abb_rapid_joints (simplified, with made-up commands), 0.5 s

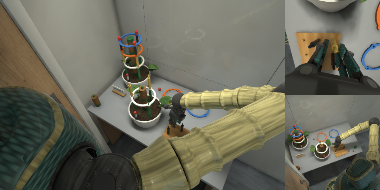R joints 93 48 45 113 -109 -45 9, 599 -241 93, 4 8 -100, 89 -46 0, 32. Torso joints 801. Base. Camera 37 -346 1051, 56 30 -77, 37 -93 -10
MoveAbsJ [92.6,47.8,45.0,113.0,-109.2,-45.3,9.2], v10, fine, tool0;
g_MoveTo 31.7;
Set_torso [801.4];
Set_base [0.0,0.0,0.0];

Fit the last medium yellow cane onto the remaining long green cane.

MoveAbsJ [92.7,47.8,45.0,113.1,-109.1,-45.3,9.2], v10, fine, tool0;
g_MoveTo 0.0;
